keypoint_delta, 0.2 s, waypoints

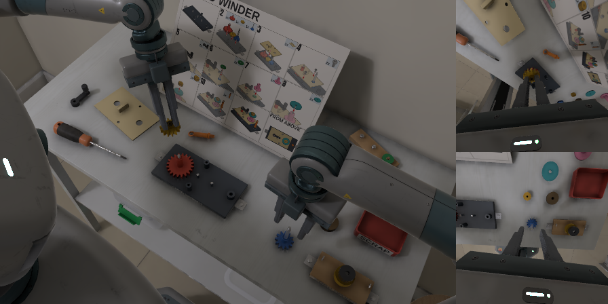R 145 748 303, 0 100 0, 79 0 -62, 44. L -112 729 536, 14 94 -31, 91 0 40, 15. Base. Camera 850, 2 85 53, 100 -3 0

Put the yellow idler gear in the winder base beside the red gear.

R500500500500500499501500499 L568518445455500477478500507 B500500500
